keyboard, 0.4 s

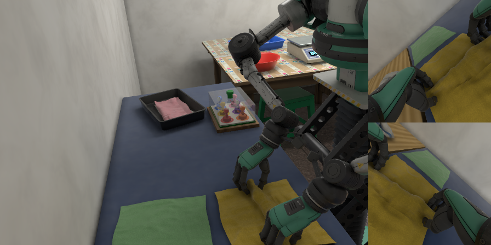R 135 593 728, -1 100 -5, -97 -2 -24, 28, tips 16 27 124, 21 69 125, 4 71 125, -12 64 121, -27 66 109. L 163 593 529, -1 100 5, 100 1 1, 28, tips 15 -24 124, 21 -64 125, 4 -69 125, -13 -62 121, -28 -64 109. Base. Camera 608, -5 44 90, 99 11 0

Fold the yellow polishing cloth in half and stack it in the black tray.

R> a3 x12 thumb 1 9 -3 index 0 -5 -1 middle 0 -3 -1 little 0 -1 0 L> a4 s1 x15 thumb 0 -9 -2 index 0 6 0 middle 0 4 -1 ring 0 2 0 little 0 2 0
